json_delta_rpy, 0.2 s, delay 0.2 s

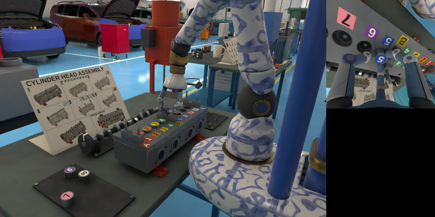R 377 -41 150, 0 18 -98, 0 98 18, 30, tips 0 -22 146, 19 11 146, -21 12 146. Base. Camera -86 712 507, 52 -77 -37, -82 -57 2

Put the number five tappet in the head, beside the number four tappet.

{"arm": {"grip": 0.10, "thumb": {"thumb_x": 0.0, "thumb_y": -1.4, "thumb_z": 0.2}, "index": {"index_x": 3.9, "index_y": 0.4, "index_z": 1.2}, "middle": {"middle_x": -2.5, "middle_y": 1.9, "middle_z": 1.3}}}
